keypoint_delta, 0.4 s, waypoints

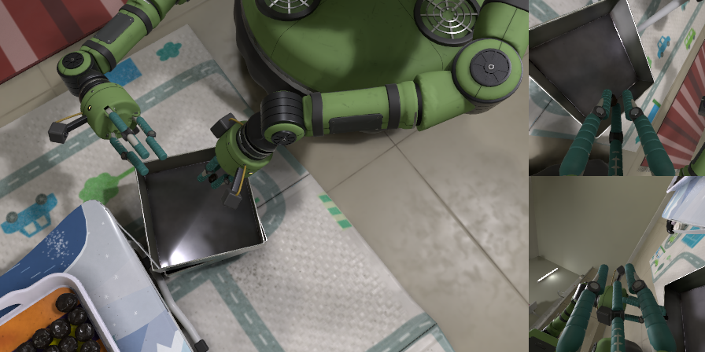R -179 670 236, 62 -21 -75, -56 55 -62, 29. L -94 802 244, -55 83 -14, -80 -56 -20, 20. Camera 1009, 1 96 29, 100 -1 0

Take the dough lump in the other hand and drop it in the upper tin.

R500500500 L488545506525521502522509500
